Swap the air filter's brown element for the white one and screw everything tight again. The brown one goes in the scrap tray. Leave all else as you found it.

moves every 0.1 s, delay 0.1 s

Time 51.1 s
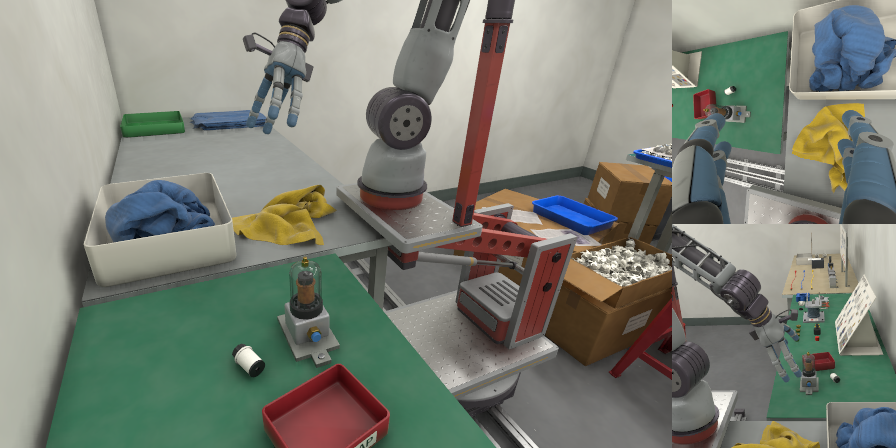C527 R469541439474586455454529584126t518426647i518574647m482574647r482426647e569445484

hold
R503502492500502498500t500504500i500496500m500496500r500504500
R507505479501504494500t500507500i500493500m500493500r500507500
R510509466502507490500t500510500i500490500m500490500r500510500
R513511456502510488500t500510500i500490500m500490500r500510500
R515512449502511488500t500509500i500489500m500489500r500511500
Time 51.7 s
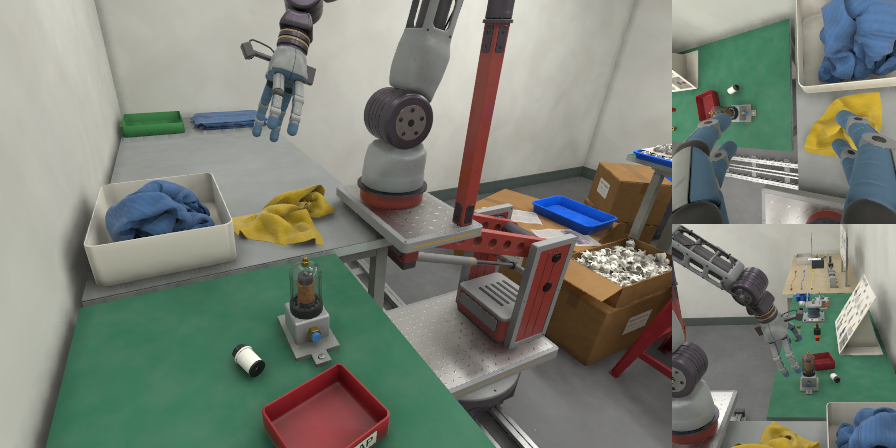C527 R474544426480590460466532588111t518436647i518563647m482563647r482437647e560443489

R517512446503512489500t500507500i500489500m500489500r500511500
R517513444503513491500t500505500i500489500m500489500r500511500
R518513444502513492500t500505500i500489500m500489500r500511500
R518514444501513493500t500506500i500489500m500489500r500511500
R518514444501513494500t500507500i500489500m500489500r500511500
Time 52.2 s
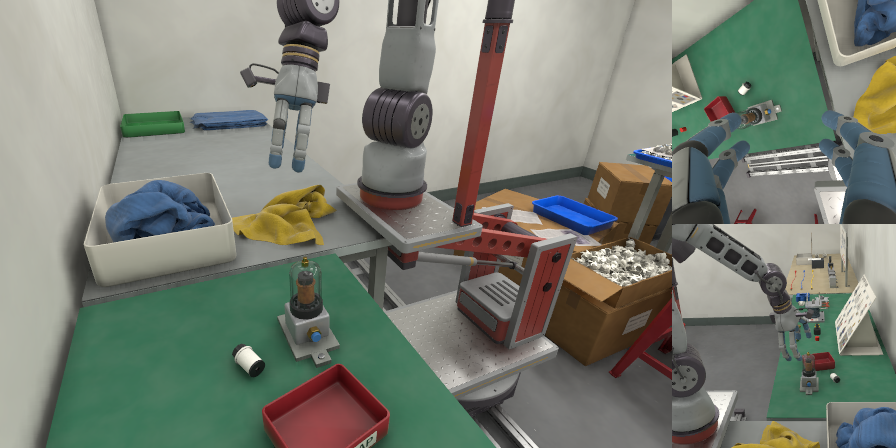C527 R484552397487594469492530595085t518446647i518547647m482547647r482453647e540440480

R517513446500512495500t500508500i500489500m500489500r500511500
R515512451499510496500t500509500i500496500m500496500r500504500
R513510460499509497500t500509500i500495500m500495500r500505500
R510508468499507498500t500509500
R507505479498504499500t500499499
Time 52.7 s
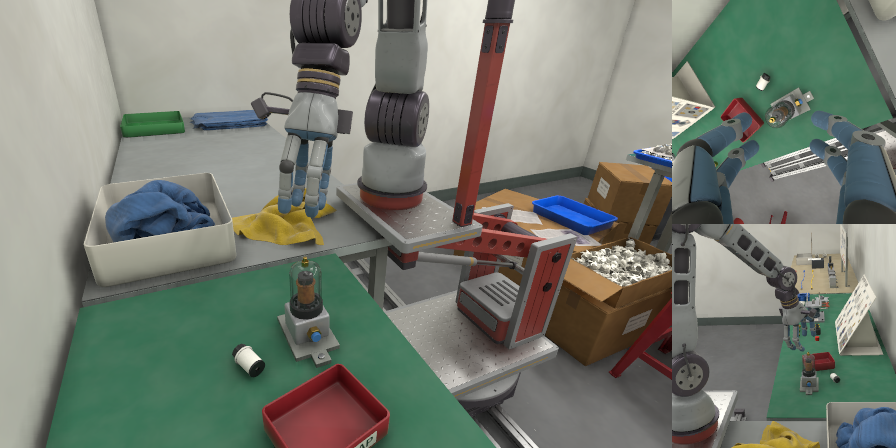C527 R492558373488595471511530595062t518459647i518537647m482537647r482463647e531442461

Rt500508499i500484497m500484497r500516497
Rt500502500i500499500m500499500r500501500
R500500500t500505500i500495499m500495499r500505499
Rt500503500i500505501m500505501r500495501
R499506497504501498500
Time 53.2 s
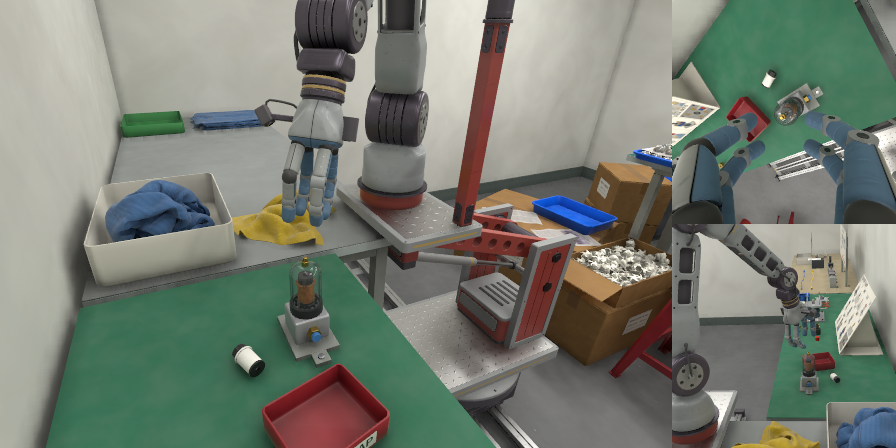C527 R493558371488595470512531594051t518464647i518531646m482531646r482469646e530442459

R498514492510501495500t500502500
R497523487516501493500
R497527485519501492500
R497531487516501493500
R498533491510501495500i500499500m500499500r500501500
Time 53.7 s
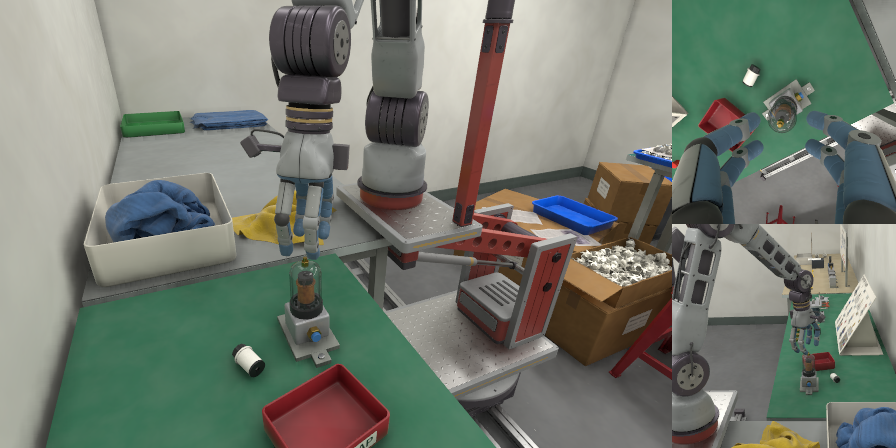C527 R492570366498600496516504599051t518466646i518533647m482533647r482467647e522449438

R499531496t500501500
R500528498501500499500
R500523500500500500500
R500518500
R500511501t500503500i500496500m500496500r500504500
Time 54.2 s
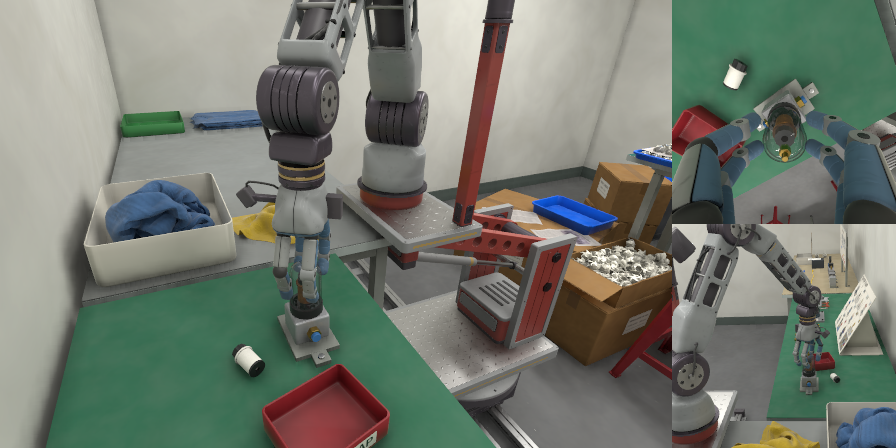C527 R492584365500600500516500599050t518467646i518533647m482533647r482467647e517455427

Rt500507500i500493500m500493500r500507500
R500501500t500510500i500490500m500490500r500510500
Rt500511500i500489500m500489500r500511500
Rt500508498i500487497m500487497r500513497
Rt500519492i500472488m500472488r500528488
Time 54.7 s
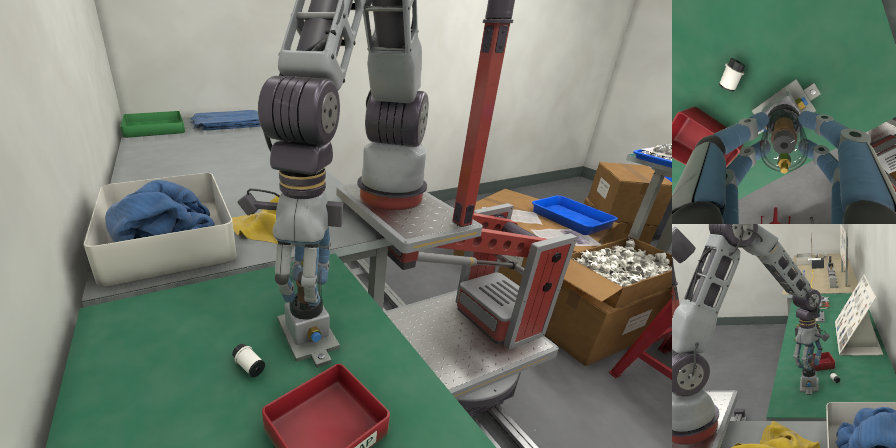C527 R492585365500600500516500599031t518477647i518524647m482524647r482477647e517455427

Rt500529486i500459477m500459477r500541477
Rt500526487i500462479m500462479r500538479
Ri500463481m500463481r500537481
Rt499524489m500464481
hold
R499497500
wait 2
R500497500500476500500
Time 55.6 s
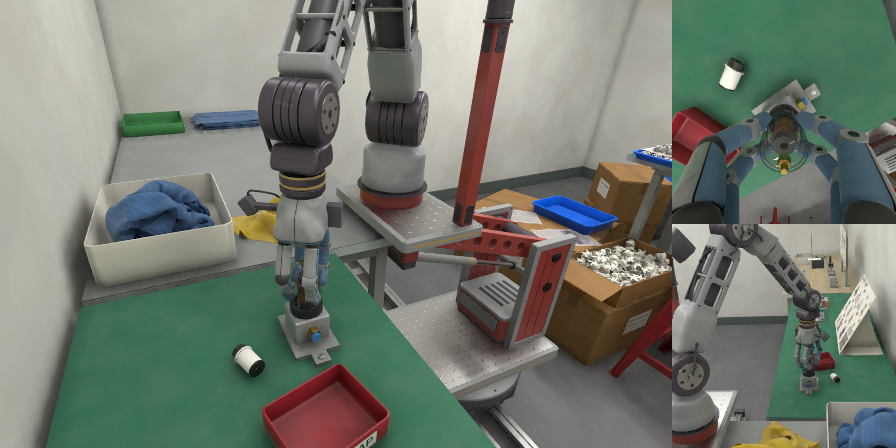C527 R492586365500600500516500599026t519480645i518521646m482521646r482479646e517455427

R500497500500451500500
R499497500500439500500
R499497500500438500500
R499497500500438500500
R499497499500438500500
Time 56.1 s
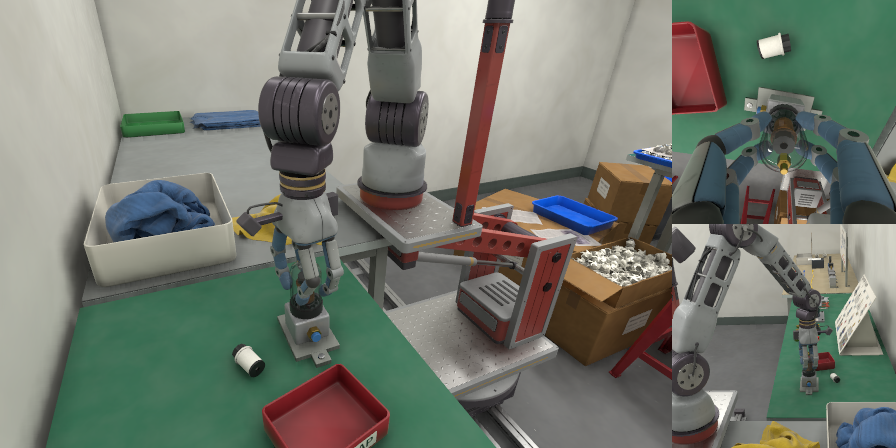C527 R492586365500600500425500566026t520480645i518521646m482521645r482479646e517455427

R499497499500438499500
R499497499500438499500
R499497499499438500500
R500497499499439500500
R500497499500439500500i501464481m501465482r501536481
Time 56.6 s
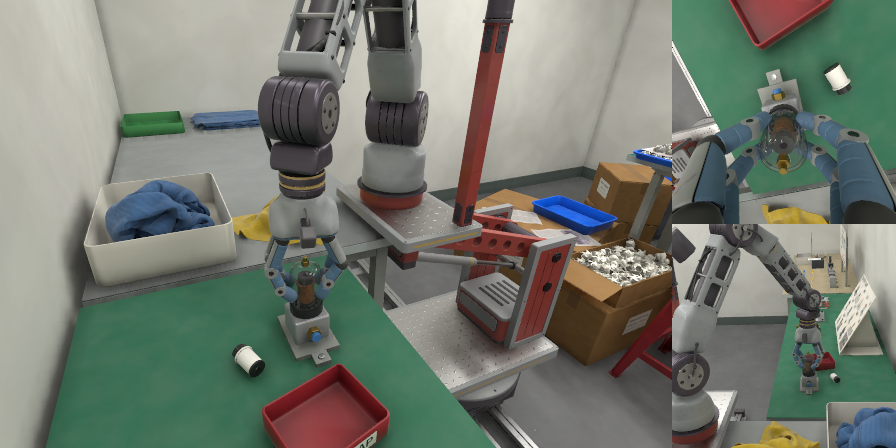C527 R492586365500600500404500471026t520479645i518521646m482521645r482479646e517455427

R500497499500438500500
R500497499500438499500
R500497500500439499500
R500497500500439500500
R500497500500438500500
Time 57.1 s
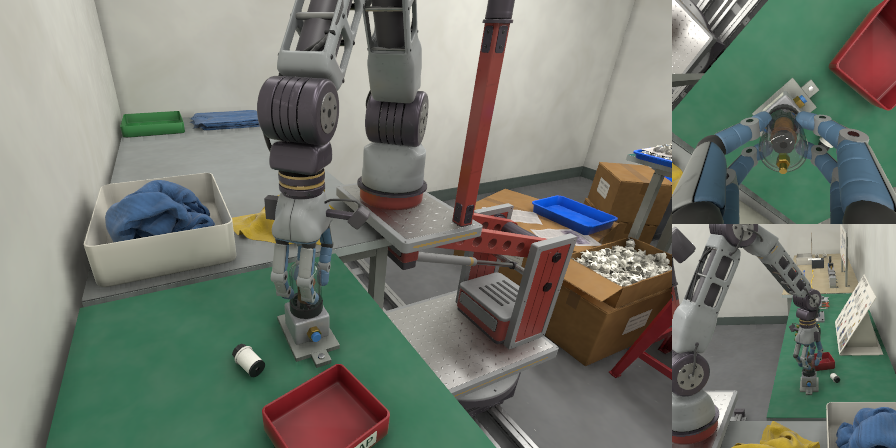C527 R492585365500600500484500401026t520479645i518521646m482521645r482479646e517455427

R500497500500438500500t498523489i501464481m501465482r501536481
R500497500500438500500i501464481m501465482r501536481
R500497500500438500500i501464481m501465482r501536481
R500497500500439499500i501464481m501465482r501536481
R500497500500439500500i501464481m501465482r501536481
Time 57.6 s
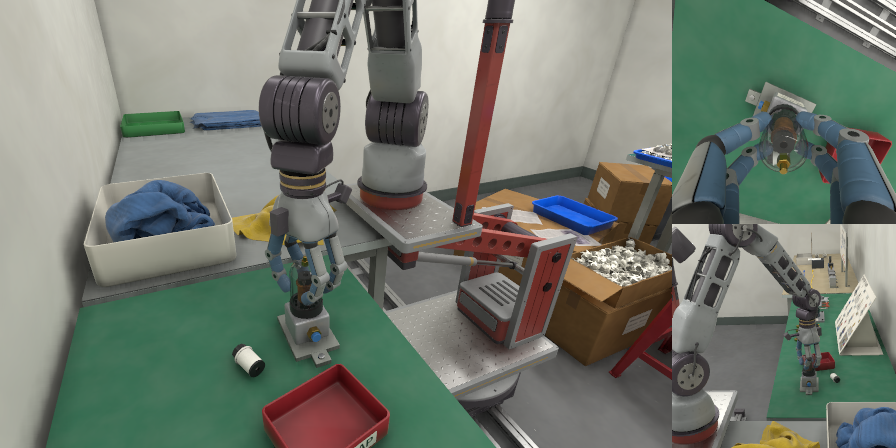C527 R492585365500600500583500444026t519479645i518521646m482521645r482479646e517455427

R500497500500438500500t499524489i501464481m501465481r501536481
R500497500500438500500i501464481m501465481r501536481
R500497500500439500500t499518492i501472487m501472487r501529487
R499497500500438500500t499506498i500490497m500490497r500510497
R499497500500442500500t500499500i500500501m500500501r500500501
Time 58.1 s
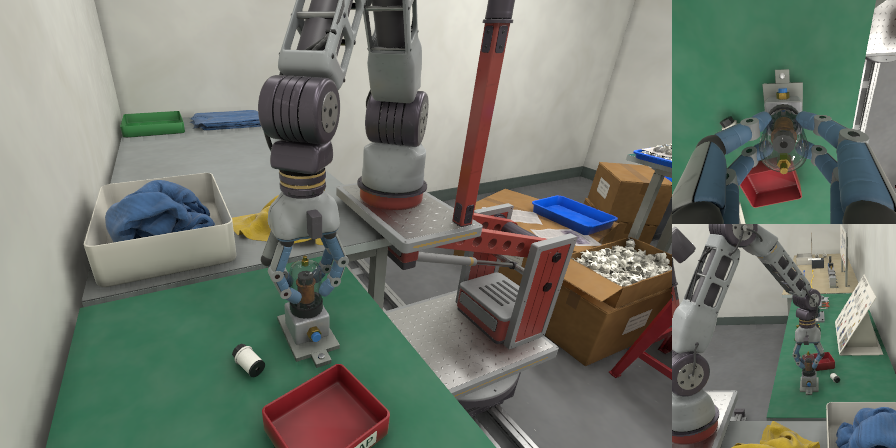C527 R492585365500600500581500559027t519479645i518522646m482521646r482479646e517455427

R500497500500463500500i500500499m500501500r500499500
Rt500499500i500499500
Rt500499500i500499499r500500499
R500499500500500500500t500497500i500501499m500501499r500498499
Rt499493500i500506499m500506499r500493499
Rt499491501i500507500m500508500r500491500
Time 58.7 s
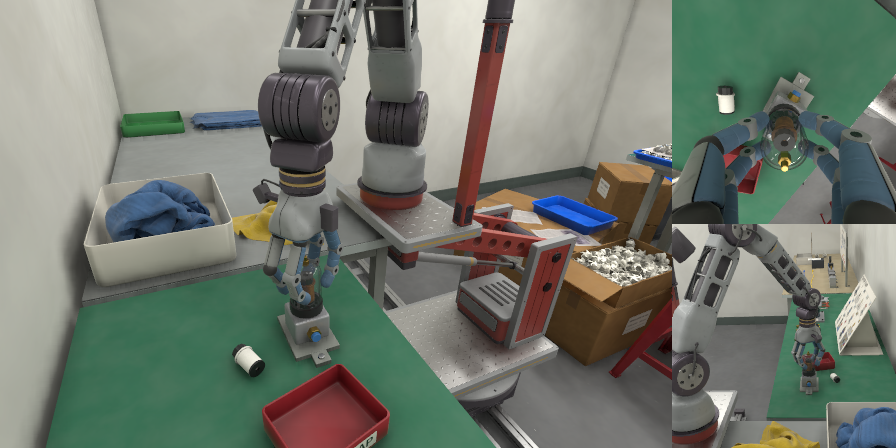C527 R492585365500600500557500582034t520475646i518525646m482525646r482476646e517455427

Rt499495501i500507500m500508500r500494501
R500500501500504500500i500503501m500503501
R500500501500525500500
R500500500500548500500i500499500
R500501500500559500500i500499500
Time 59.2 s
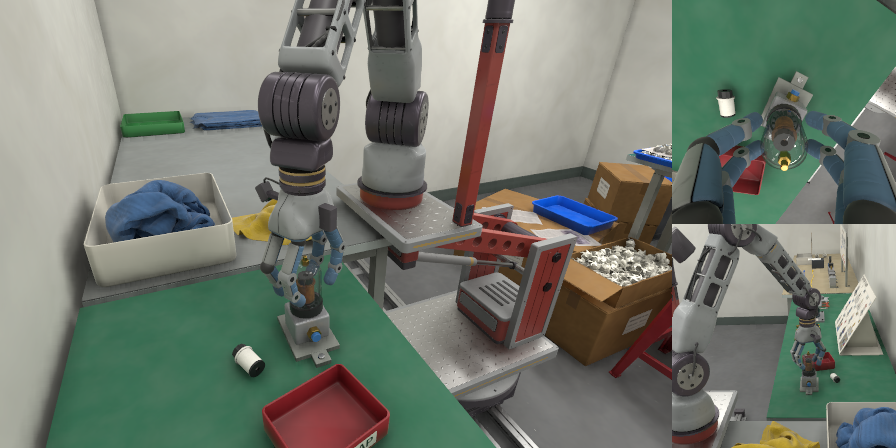C527 R492584365500600500569500573047t519469647i518532647m482532647r482469647e517455427

R500501500501561500500
R500500500501561500500
R500500500500561500500
R500500500500562500500
R500500500500562500500
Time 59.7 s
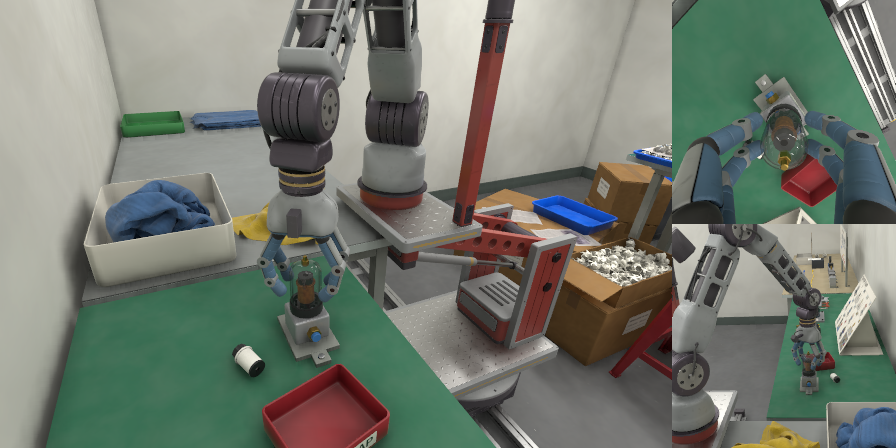C527 R492585365500600500592500462046t519469647i518531646m482531647r482469647e517455427

R500500500500561501500
R500500500500561501500
R500500500500562500500
R500500500500562500500
R500500500500561500500
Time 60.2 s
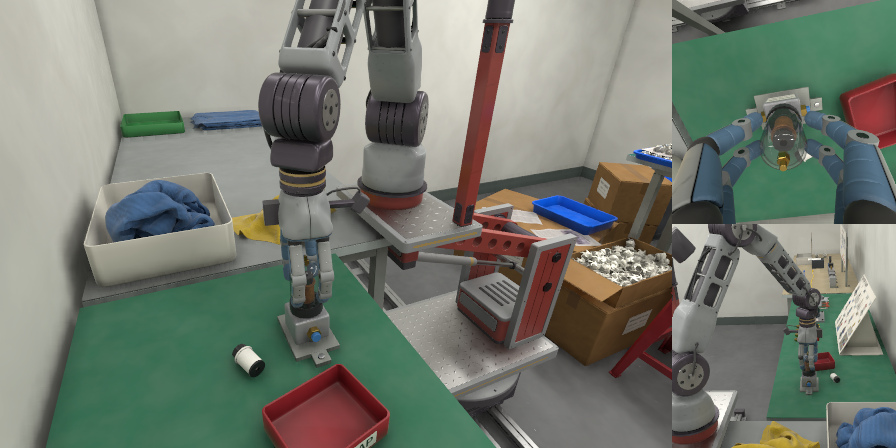C527 R492585365500600500505500400046t519469647i518531646m482531647r482469647e517455427

R500500500500561500500
R500500500500561500500
R500500500500562500500
R500500500500562500500
R500500500500561500500
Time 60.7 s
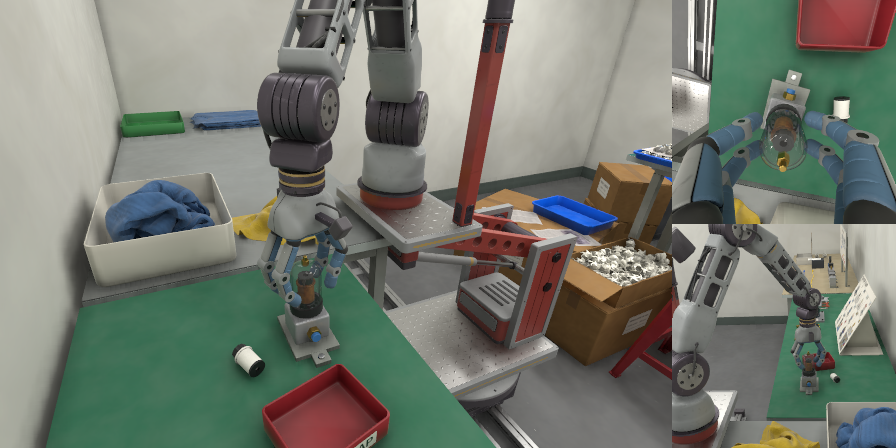C527 R492585365500600500412500452046t519469647i518531646m482531647r482469647e517455427

R500500500500561501500
R500500500500561501500
R500500500500562500500
R500500500500562500500
R500500500500561500500
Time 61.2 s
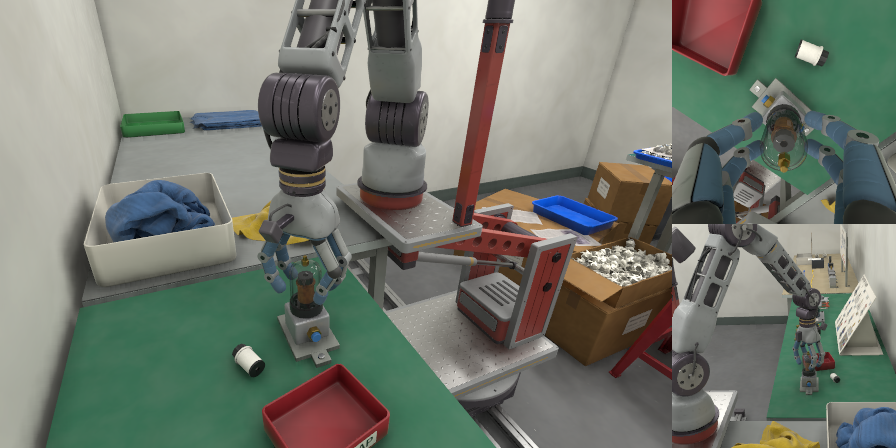C527 R492585365500600500419500559046t519469647i518531646m482531647r482469647e517455427

R500500500500561500500t500502500i500498500m500498500r500502500
R500500500500562500500t500505500i500495500m500494500r500505500
R500500500501558500500t500508500i500492500m500491500r500508500
R500500500501536500500t500505500i500490500m500493500r500510500
R500500500500513500500t500505500i500495500m500495500r500505500
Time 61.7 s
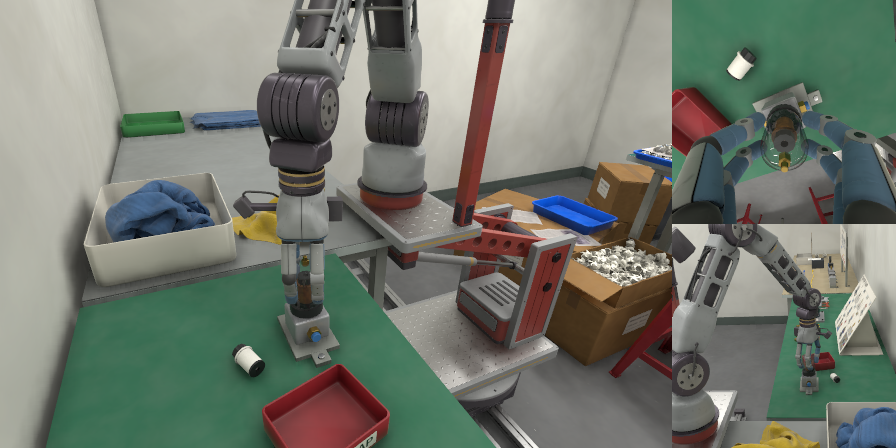C527 R492585365500600500512500599035t519475647i518526646m482526647r482474647e517455427

Rt500505500i500499500m500499500r500501500
Rt500512496i500484494m500482494r500517494
Rt500522490i500468485m500466484r500532485
Rt500526487i500461480m500460479r500538480
R500500500t499519492i500471487m500469486r500529487
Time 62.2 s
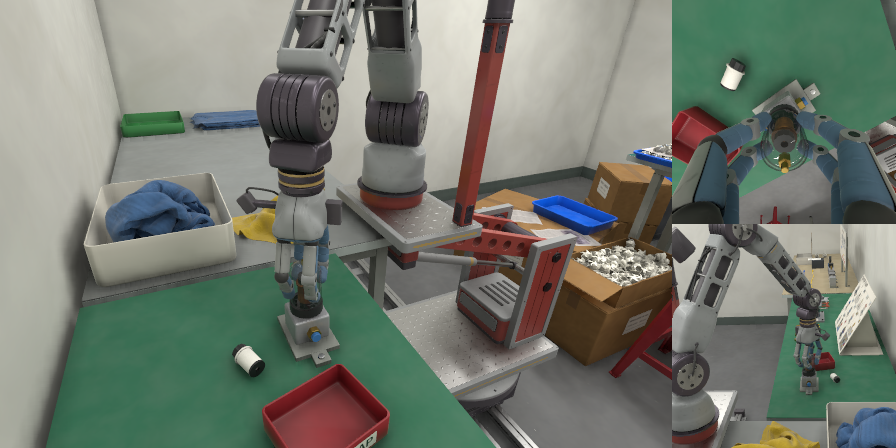C527 R492585365500600500516500599026t519480646i518521646m482523646r482478646e517455427

R500500500t499515494i500475490m500474489r500525490
Ri500476490m500474490
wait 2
R500500500500476500500
R500500500500451500500
R501500500500440500500
R501500500500439500500t499518493i500472488m500470487r500529488
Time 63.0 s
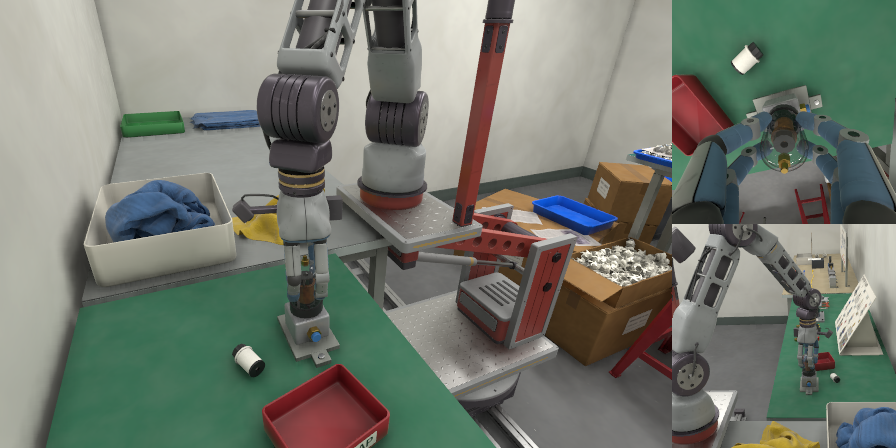C527 R492585365500600500471500596026t519480646i518521646m482522646r482478646e517455427

R500500500500438500500t499520491i500469485m500467484r500532485
R500500500500438500500t499523490i500466483m500464482r500535483
R500500500500438500500
R500500500500438499500
R500500500500439499500t499522490m500465483
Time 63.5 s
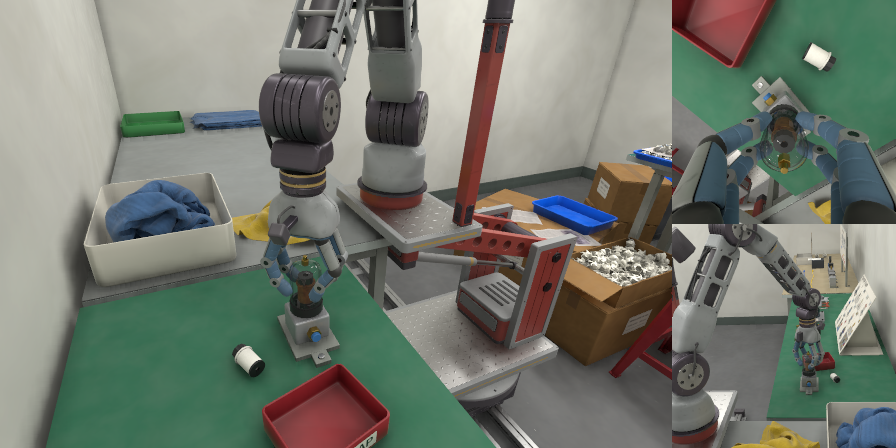C527 R492585365500600500400500504025t519480646i518521645m482522646r482478646e517455427

R500500500500439499500i501467484m501466483r501534483
R500500500500438500500
R500500500500438500500
R500499500500439499500
R500499500500439499500
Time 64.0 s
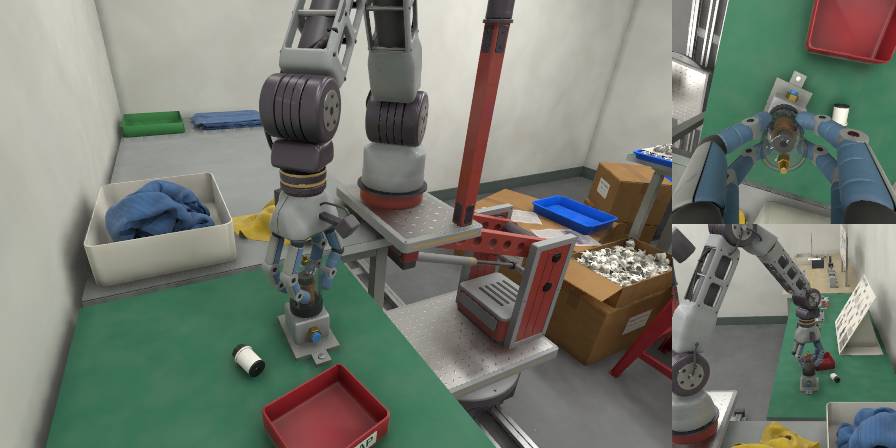C527 R492585365500600500443500418025t520480645i518521645m482522646r482478646e518455427

R500500500500438500500
R500500500500438500500
R500499500500438499500
R500499500500439499500
R500500500500439500500
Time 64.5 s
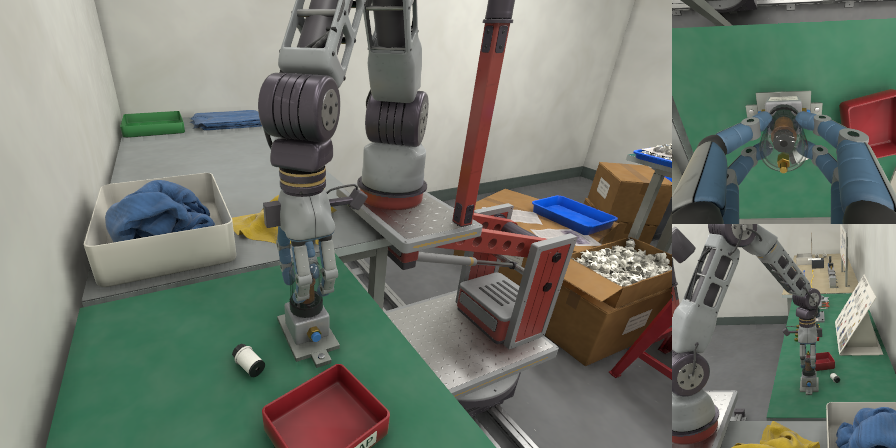C527 R492585365500600500559500419025t520480646i518521645m482522646r482478646e517455427

R500499500500438500500
R500499500500438500500
R500499500500439500500t498522490i501467484m501466484r501534483
R500499500500439500500
R500499500500438500500t499517493i501475489m501474489r501527489
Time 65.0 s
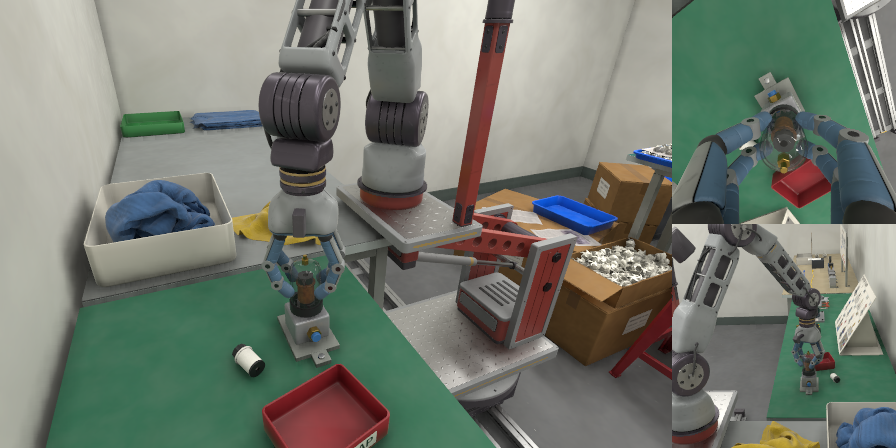C527 R492584365500600500598500518025t519480646i518521645m482522646r482478646e518455427

R500499500500438500500t500506498i500491497m500490497r500510497
R500499499500442500500t501500500i500500501m500500501r500500501
R500500499500463500500t500499500i500501500m500501500r500499500
R500500500
Rt499499499i500500499m500500499r500500499
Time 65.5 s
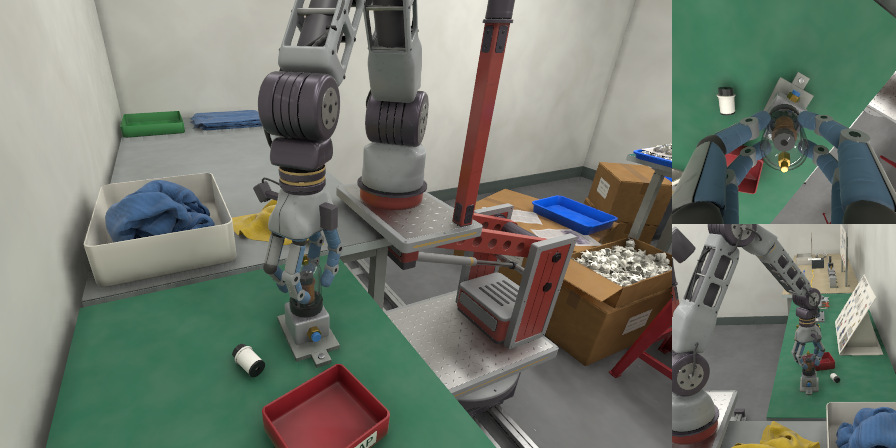C527 R492584365500600500557500582030t520478646i518524646m482524646r482476646e517455427

Rt499497500i500501500m500502500r500498500
Rt499493500i500507500m500506500r500493500
Rt499491500i500508500m500508500r500492500
Rt499493500m500506500r500494500
R500500500501504500500t500498500i500503500m500502500r500498500
R500500500501524500500t500500501
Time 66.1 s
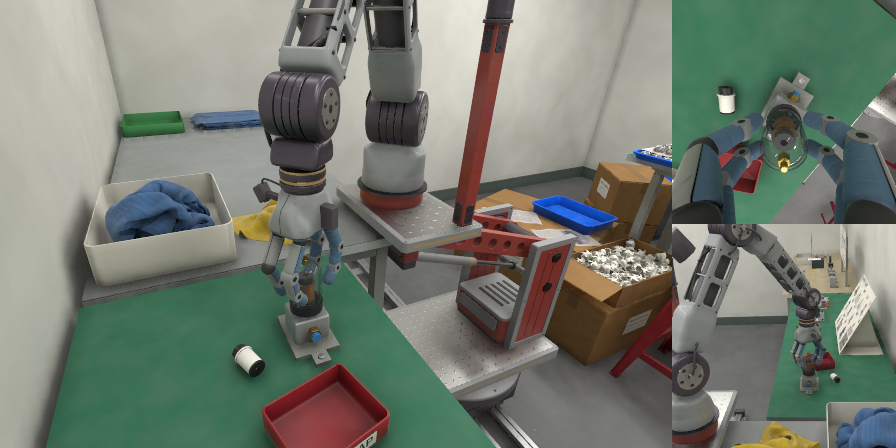C527 R492584365500600500558500582046t519469646i518531646m482531646r482469646e518455427

R500501500500547500500
R500501500500559500500
R500500500500561500500
R500500500500562500500
R500500500500562501500i500500501
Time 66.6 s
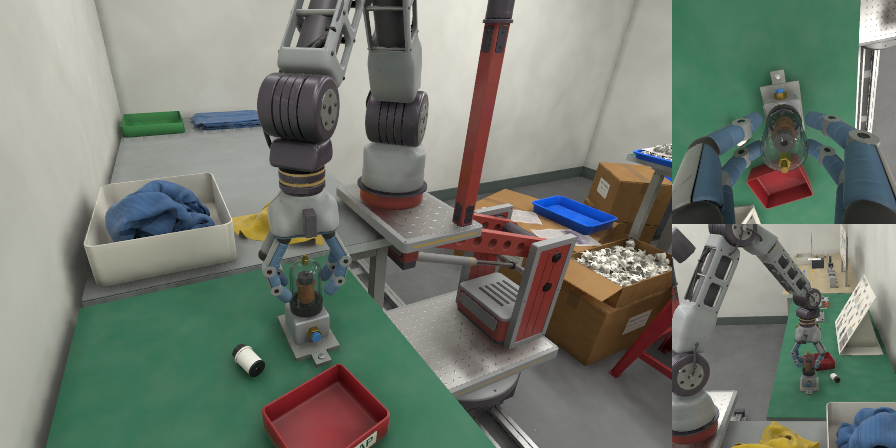C527 R492584365500600500600500505047t519469647i518531646m482531646r482469646e517455427

R500500500500561501500
R500500500500561500500
R500500500500562500500
R500500500500562500500
R500500500500561500500
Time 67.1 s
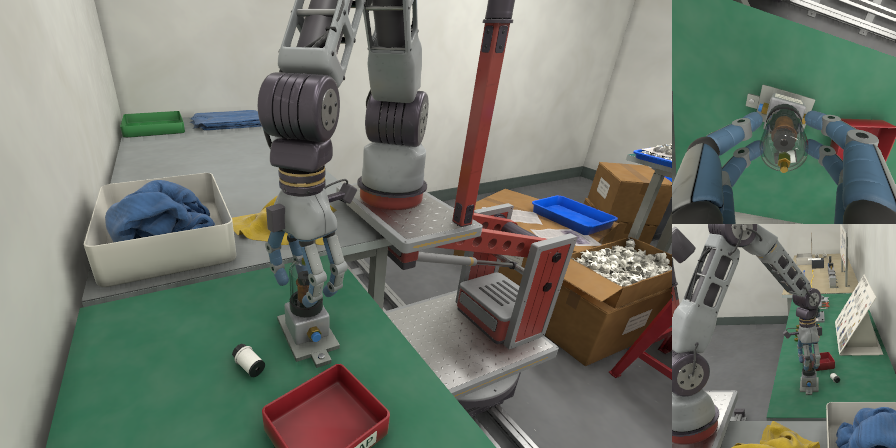C527 R492584365500600500548500412047t519469647i518531647m482531646r482469646e517455427

R500500500500561500500
R500500500500561500500
R500500500500562500500
R500500500500562500500
R500500500500561501500
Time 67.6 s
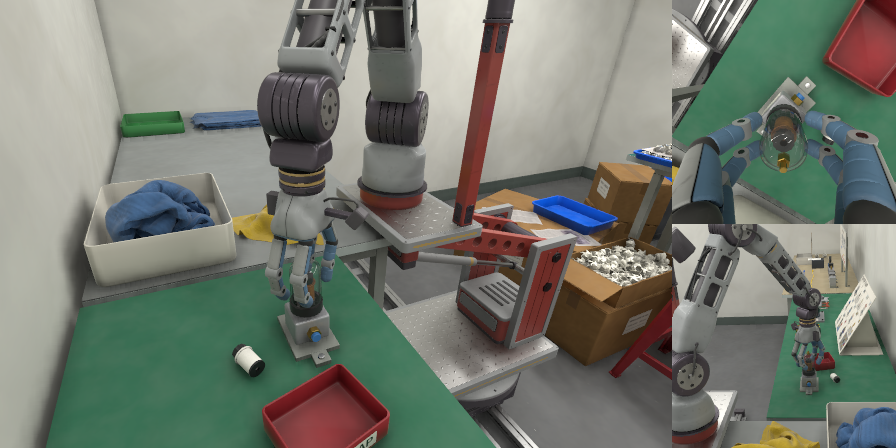C527 R492585365500600500441500419047t519469647i518531647m482531646r482469646e517455427

R500500500500561501500
R500500500500562500500
R500500500500562500500
R500500500500561500500
R500500500500561500500
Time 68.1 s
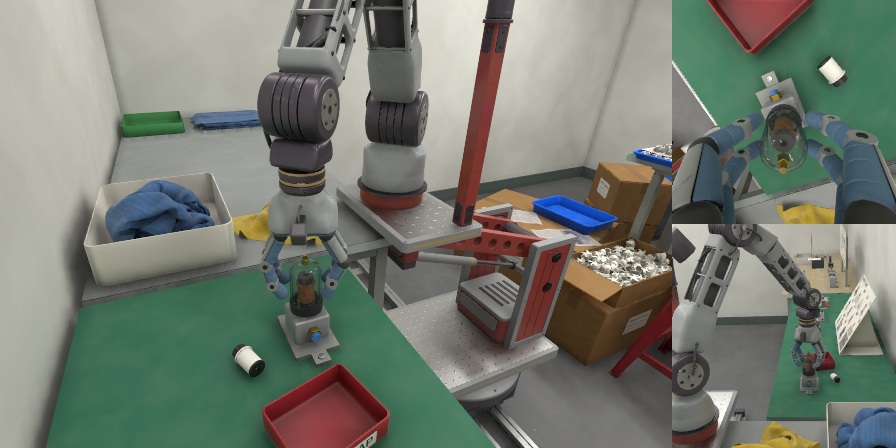C527 R492585365500600500400500507047t519469647i518531647m482531646r482469646e517455427

R500500500500561500500
R500500500500561501500
R500500500500562501500t500502500i500498500m500499501r500501501
R500500500500562500500t500505500i500494500m500495501r500505501
R500500500500557500500t500509500i500491500m500492500r500508500
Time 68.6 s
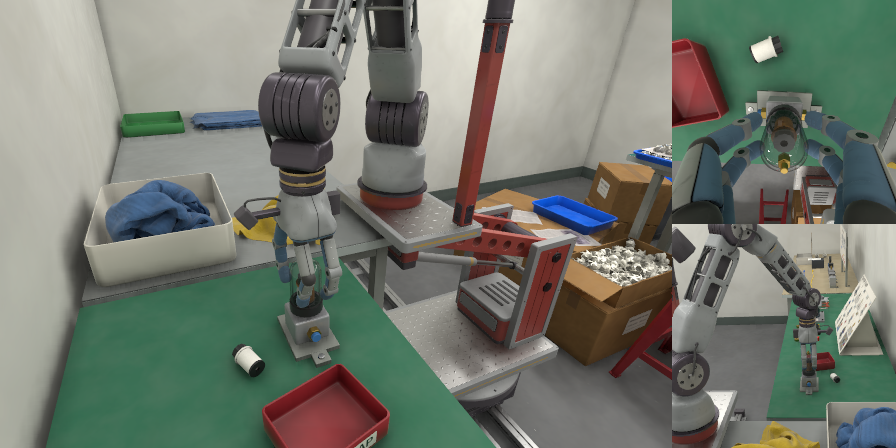C527 R492585365500600500473500596045t519470647i518531647m482531647r482469647e517455427

R500500500500536500500t500505500i500494500r500511500
R501500500500514500500t500505500i500494500m500494500r500506500
R500500500t500505500i500499500m500495500r500505500
Rt500512496i500483494m500483494r500516494
R500500500500496500500t500521491i500469486m500470486r500530486
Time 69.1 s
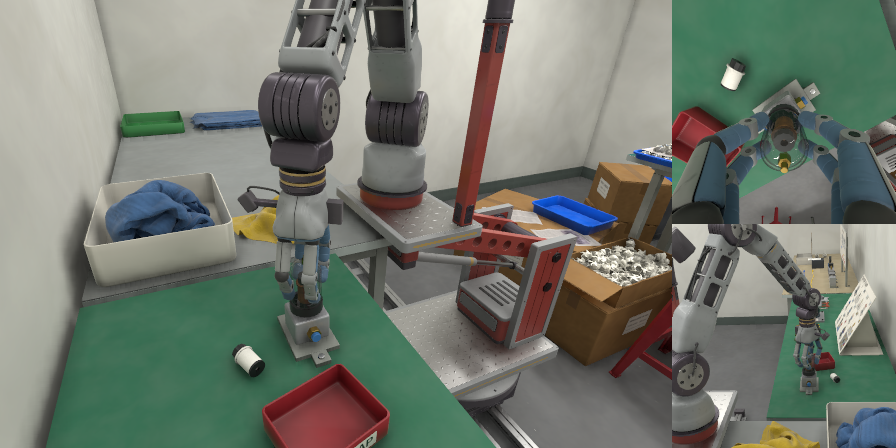C527 R492584365500600500517500599031t519477647i518524647m482524647r482477647e517455427

R500500500500475500500t500519492i500470487m500471487r500528487
R500499500500452500500t499516493i500474489m500475489r500525489
R500499500500441500500t499515494i500475490m500476491r500524490
R500499500500439500500t499516493i500474489m500475490r500525489
R500499500500438500500t499519492i500471487m500472488r500528487
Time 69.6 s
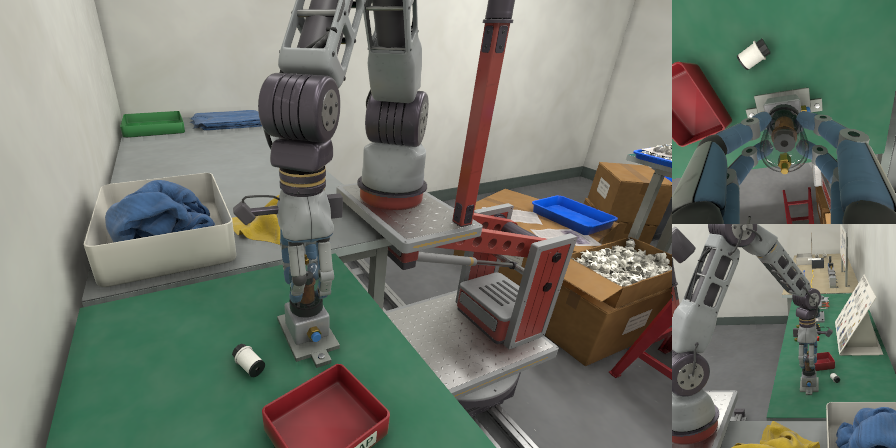C527 R492585365500600500461500592027t519479646i518522646m482522646r482479646e517455427

R500499500500438500500t499521491i500468485m500469486r500531485
R500499500500439499500
R500498500500439499500
R499498500500438500500
R500499500500438500500
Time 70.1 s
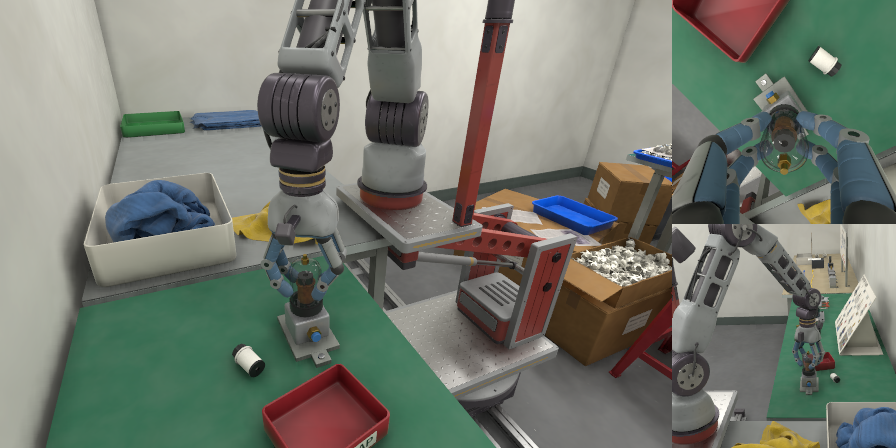C527 R492585365500600500400500493027t519479646i518522646m482522646r482479646e517455427

R500498500500438500500
R500498500500439500500
R500499500500439500500
R500498500500438499500
R500498500500438499500
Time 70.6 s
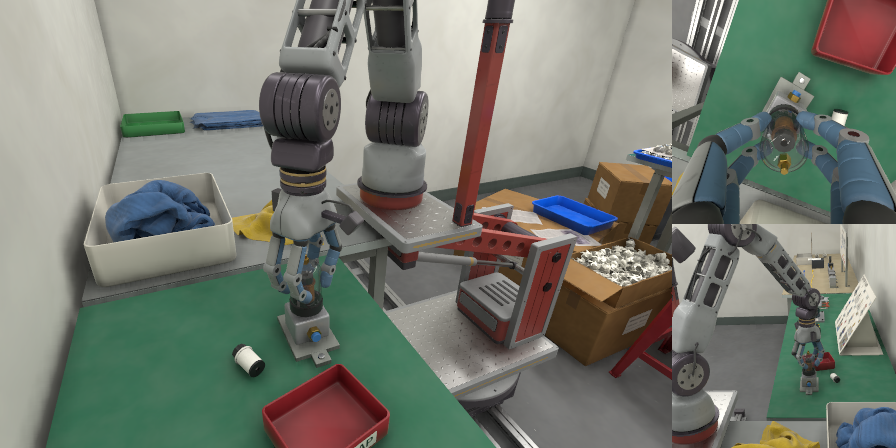C527 R492585365500600500463500407027t519479646i518522646m482522646r482479646e517455427

R500498500500438500500
R500498500500438500500
R500498499500439500500
R500498499500439500500
R500498500500438500500
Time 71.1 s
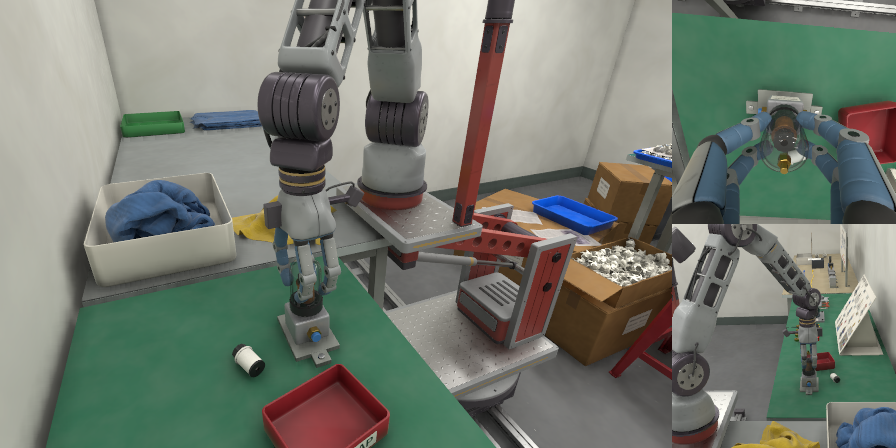C527 R492584365500600500568500426027t519479646i518522646m482522646r482479646e517455427

R500498500500438500500
R500498500500438500500
R500498500500439500500
R500498500500439500500t499516494i500476491m500476491r500524491
R500498500500438500500t500505499i500491498m500492498r500508498
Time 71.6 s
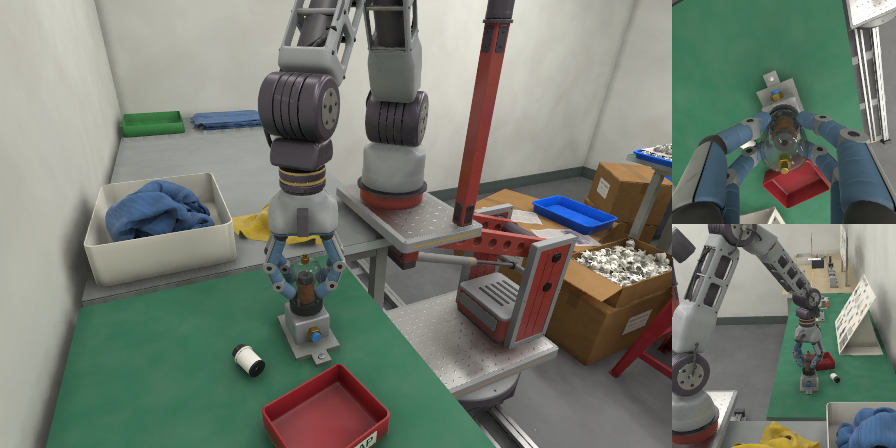C527 R492584365500600500596500529027t519479646i518522646m482522646r482479646e518455427

R500498500500442500500t500499500i500500501m500500501r500500501
R500499500500463500500i500501500m500501500r500499500
Rt500499499
Ri500500499m500500499r500500499
Rt500497500i500502499m500502499r500498499
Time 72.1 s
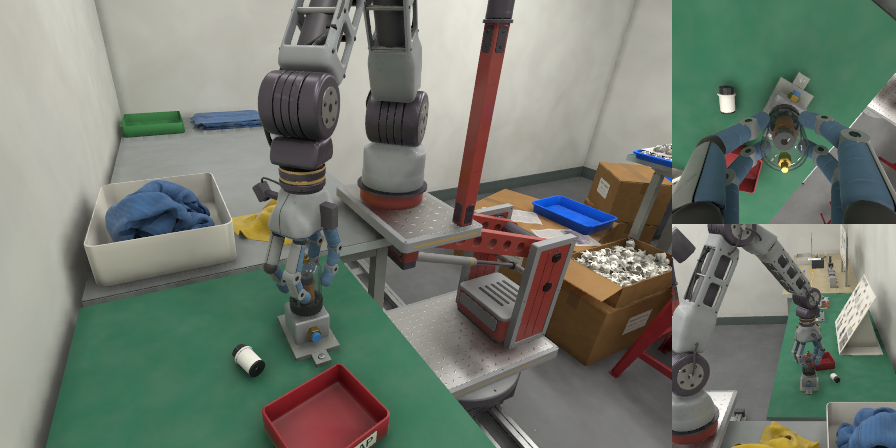C527 R492584365500600500557500582032t519477646i518525647m482524647r482476647e518455428

Rt499493500i500506499m500506499r500493499
Rt499492501i500508500m500508500r500491500
Rt499495500i500505500m500506500r500494500
R500500500500503500500m500502500
R500500500500522500500
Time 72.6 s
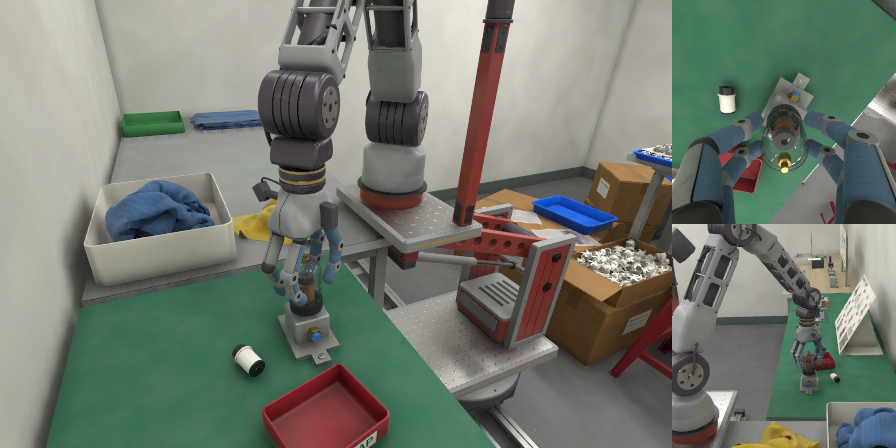C527 R492584365500600500559500581046t518469646i518531646m482531646r482469646e518455428

R500500500500543500500
R500500500500553500500
R500500500500554500500
R500500500501555500500
R500500500501555500500
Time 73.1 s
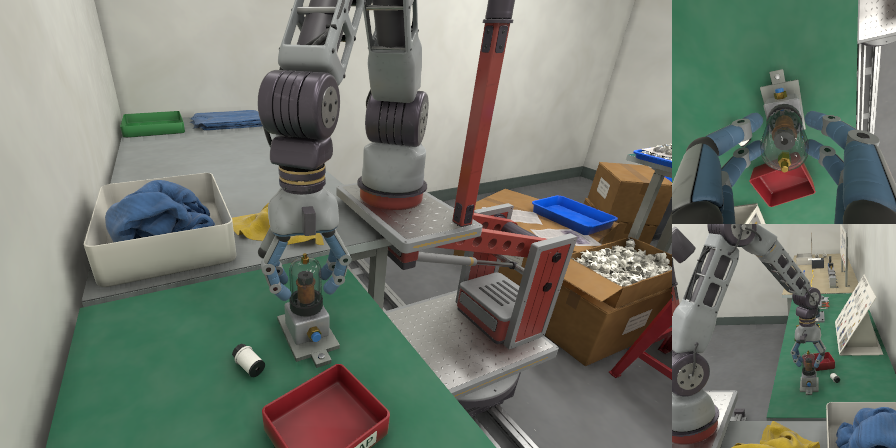C527 R492584365500600500600500505046t518469646i518531646m482531646r482468646e518455427

R500500500500555500500
R500500500500555501500i500499500r500501500
R500500500500555500500t500504500i500495500m500496500r500505500
R500500500500551500500t500508500i500492500m500492500r500508500
R500500500500533500500t500511500i500489500m500489500r500511500
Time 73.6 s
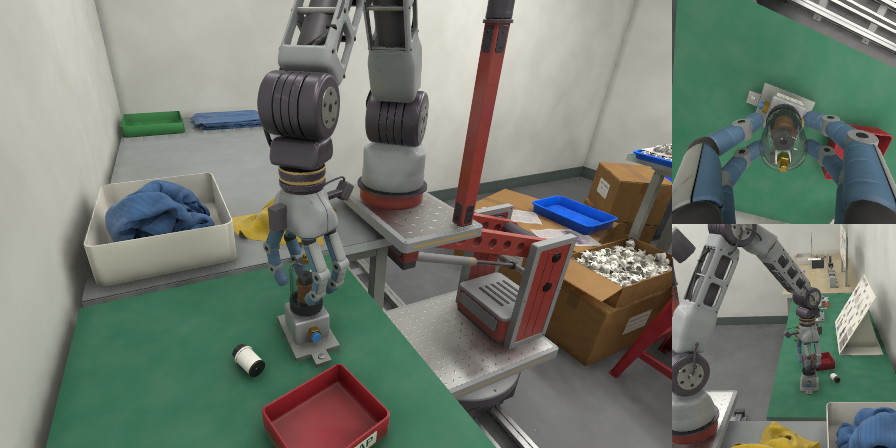C527 R492584365500600500559500419039t518473646i518528646m482528646r482472646e517455427

Rt500503500i500494499m500494499r500506499
Rt500512496i500481494m500482494r500519494
Rt500522491i500468486m500469486r500531486
R500500500500497500500t500522491i500470486
R500500500500479500500m500472488
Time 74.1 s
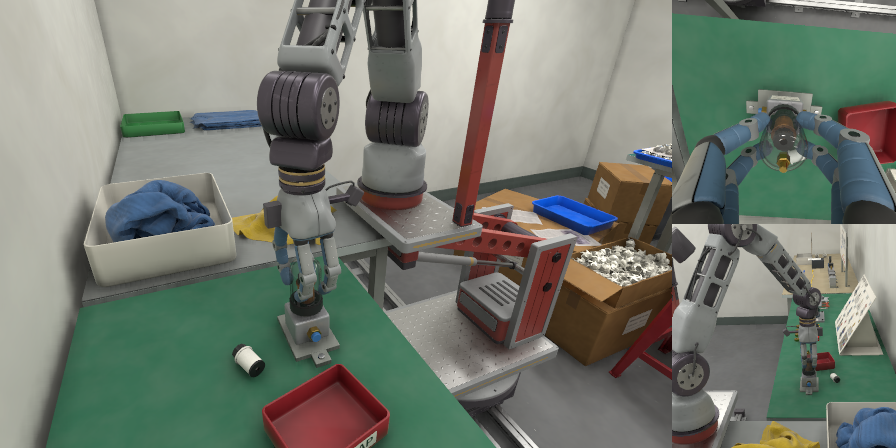C527 R492584365500600500551500414028t519478646i518522646m482521645r482478646e517455427

R500499500500460500500t500520492i500471487
R500499500500451500500
R500499500500449500500
R500499500500449500500
R500499500500449499500
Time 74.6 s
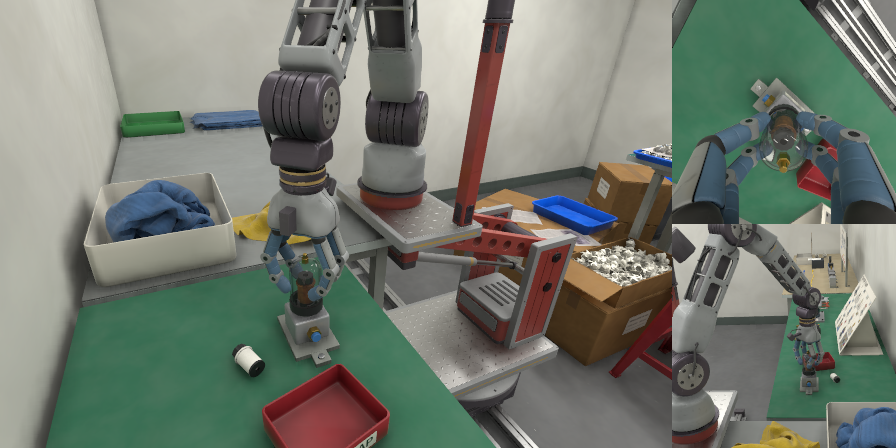C527 R492584365500600500598500480027t519478646i518522646m482521645r482478646e518455427

R500499500500449499500
R500499500500449500500
R500498500499449500500
R500497500500452499500
R500498501500469500500t499520491i500470486m500471487r500530486
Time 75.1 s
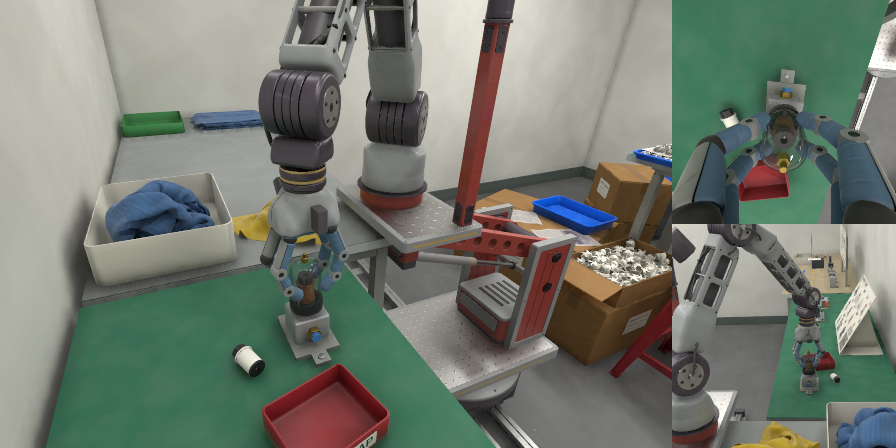C527 R492583365500600500580500559027t519478646i518522646m482521645r482478646e518455428

R500500500500488500500t499523489i500466483m500468484r500534483
Rt499522490i500467484m500469485r500533484
Rt499519492i501471487m501473488r501528487
R500498500
R500488500i501471487
